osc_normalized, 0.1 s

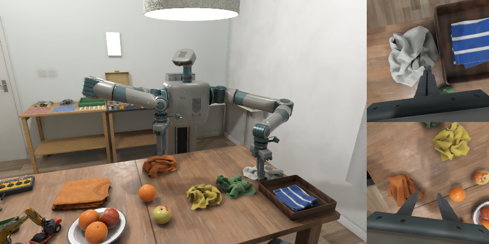R 429 -261 188, 0 0 -100, 87 -50 0, 60. L 593 248 51, -1 11 -99, 100 -1 -1, 2. Base. Camera 1499 -474 712, -91 28 -32, 29 96 0

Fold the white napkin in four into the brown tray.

[0.000, 0.000, 0.000, 0.000, 0.000, 0.000, 0.06, -0.012, -0.006, 0.064, -0.022, 0.000, -0.027, 1.00, 0.000, 0.000, 0.000]
